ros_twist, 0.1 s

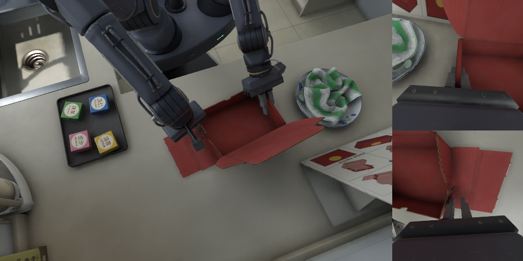R 445 -291 33, 5 24 -97, -3 -97 -24, 14. L 537 -61 26, 70 -14 -70, -20 -98 0, 9. Base. Camera 659 -453 748, -27 22 -94, 63 78 0

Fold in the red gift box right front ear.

right_twist: {linear: {x: 0.041, y: 0.141, z: 0.008}, angular: {x: -0.04, y: 0.32, z: -0.42}}
right_gripper: {position: 0.014}
left_twist: {linear: {x: 0.004, y: 0.001, z: -0.002}, angular: {x: 0.00, y: 0.00, z: 0.00}}
left_gripper: {position: 0.005}
cmd_vel: {linear: {x: 0.000, y: 0.000}, angular: {z: 0.00}}
